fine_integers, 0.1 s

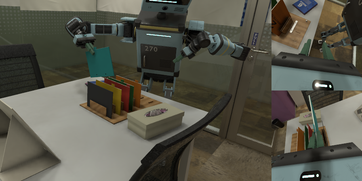R 656 -275 316, 40 73 -55, 86 -50 -4, 3. L 349 155 262, -23 -67 -71, -94 33 -1, 39. Base. Camera 1844 225 576, -92 -20 -34, -23 97 7
65553,-27543,31594,-20903,-11725,-10984,331,34935,15522,26195,14124,-19930,5891,3882,0,0,0

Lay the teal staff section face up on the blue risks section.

62273,-29478,33047,-20428,-10523,-10254,1,34901,15503,26211,14128,-19939,5884,3882,4,-18,2
